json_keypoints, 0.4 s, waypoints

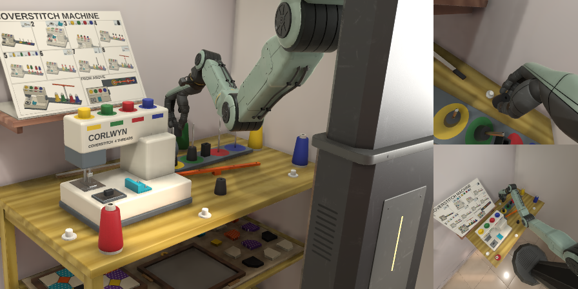R 805 -184 131, -1 0 -100, 99 11 -1, 22, tips 20 34 149, 31 75 150, 7 76 150, -13 52 68. Base. Camera -598 759 615, 74 -60 -31, -61 -79 6
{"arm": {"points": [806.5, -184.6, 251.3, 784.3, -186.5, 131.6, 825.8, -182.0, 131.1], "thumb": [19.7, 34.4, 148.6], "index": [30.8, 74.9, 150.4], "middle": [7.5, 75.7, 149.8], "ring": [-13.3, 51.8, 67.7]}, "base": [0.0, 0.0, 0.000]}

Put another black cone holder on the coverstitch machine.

{"arm": {"points": [757.5, -321.1, 331.3, 741.9, -316.9, 211.6, 768.2, -322.1, 211.0], "thumb": [20.8, 50.4, 143.6], "index": [29.3, 66.1, 147.7], "middle": [7.3, 69.3, 147.5], "ring": [-13.3, 51.9, 67.8]}, "base": [-0.2, 0.0, 0.000]}
